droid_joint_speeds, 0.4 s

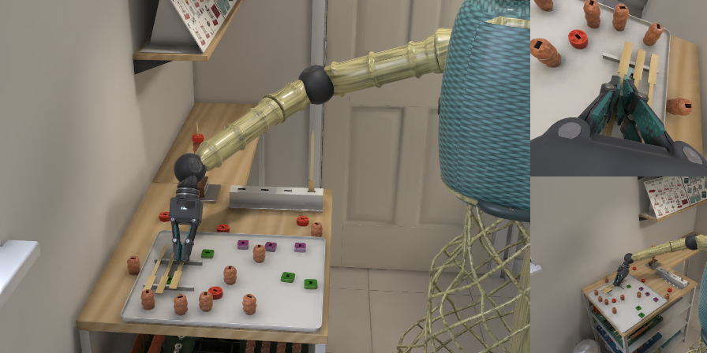R joints 71 10 85 65 110 47 -58, 814 239 54, -8 63 -77, 99 14 1, 8. Torso joints 820. Base. Camera 213 1756 1049, 22 -88 -43, -97 -24 0

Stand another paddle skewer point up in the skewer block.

[0.43, 0.23, -0.32, 0.56, -0.28, 0.19, 0.62, 1.00, -0.001, 0.000, 0.000, 0.000]
